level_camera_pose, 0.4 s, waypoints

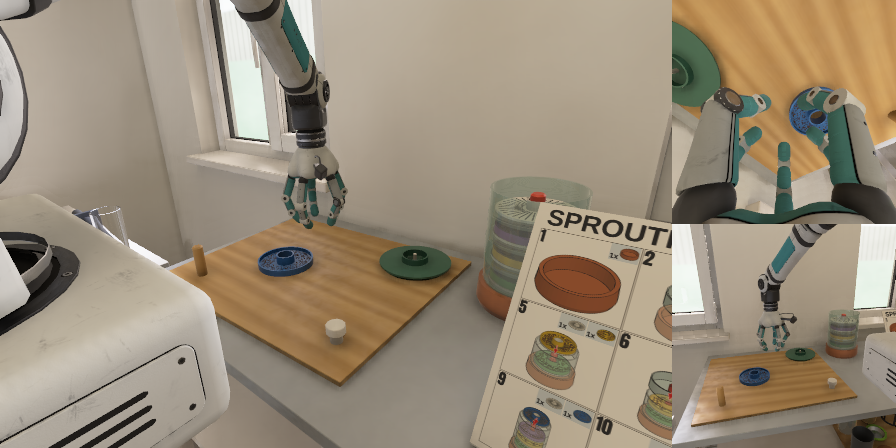R -56 297 812, 0 100 -1, -74 1 68, 61, tips 0 -38 147, 37 -12 147, 23 31 147, -23 31 147, -36 -12 147. Base. Camera 434, -2 36 93, 100 6 0
R486574453500600499426501568061t500500500i500500500m500500500r500500500l500500500 B500500500

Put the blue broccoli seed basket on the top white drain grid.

R465590461500600500426500567061l501500500
